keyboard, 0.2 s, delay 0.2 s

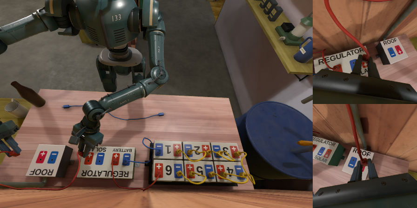R -544 628 114, 31 77 -56, -88 0 -48, 17. L -264 621 113, -33 77 -55, -86 0 52, 17. Base. Camera 836, 5 87 49, 100 -6 0

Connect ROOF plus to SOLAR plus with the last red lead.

R> d13 f27 w1 x17 L> a2 f31 x16
